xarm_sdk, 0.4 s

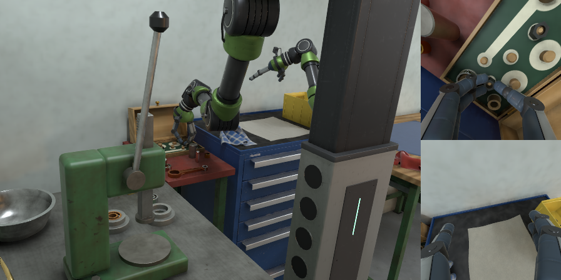R 627 -299 1192, 76 -9 -64, -12 -99 0, 126, tips 0 -75 146, 12 74 147, -12 74 147. L 641 105 932, -4 -3 -100, 79 61 -5, 10, tips 0 14 144, 12 -13 146, -12 -14 146. Base. Camera -764 840 1489, 80 -50 -33, -51 -86 6
right.set_servo_cartesian([627.1, -299.3, 1192.0, 179.8, -50.0, -6.6])
right.set_gripper_position(850)
right.move_thumb(0.0, -74.9, 145.6)
right.move_index(11.5, 73.7, 146.7)
right.move_middle(-11.5, 73.7, 146.7)
left.set_servo_cartesian([640.8, 104.7, 931.8, -176.9, -0.1, 127.7])
left.set_gripper_position(67)
left.move_thumb(0.0, 13.6, 144.0)
left.move_index(11.5, -13.1, 145.6)
left.move_middle(-11.5, -13.7, 145.8)
base.move(0.0, 0.0, 0.0)

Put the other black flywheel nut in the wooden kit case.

right.set_servo_cartesian([627.2, -299.2, 1191.9, 179.7, -50.0, -6.5])
right.move_index(11.5, 73.6, 146.8)
right.move_middle(-11.5, 73.6, 146.8)
left.set_servo_cartesian([640.8, 104.6, 931.7, -176.9, -0.1, 127.7])
left.set_gripper_position(77)
left.move_thumb(0.0, 14.6, 144.0)
left.move_index(11.5, -15.1, 145.6)
left.move_middle(-11.5, -14.8, 145.9)
